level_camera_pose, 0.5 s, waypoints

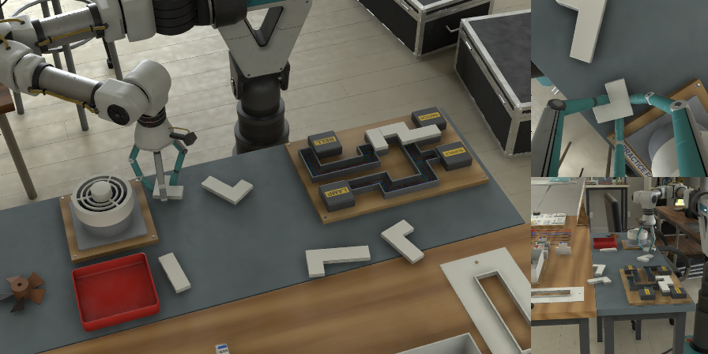R -261 1354 1353, 0 100 0, -75 0 -66, 36, tips 0 -24 200, 21 13 199, -21 12 199. Camera 1372, -2 70 72, 100 3 0
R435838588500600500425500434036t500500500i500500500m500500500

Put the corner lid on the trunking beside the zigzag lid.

R457828591500600500428500431022t500505499i493495498m507496498
